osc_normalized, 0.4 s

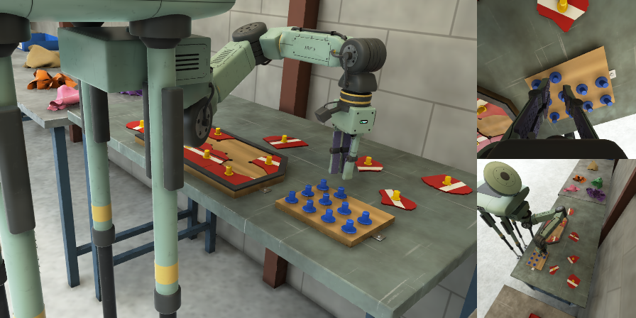R 503 -232 90, 0 0 -100, -39 -92 0, 24. Base. Camera -257 -713 446, 63 68 -37, 75 -66 6

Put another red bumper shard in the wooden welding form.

[0.208, -0.066, -0.001, 0.000, -0.001, 0.161, 0.44, 0.000, 0.000, 0.000]
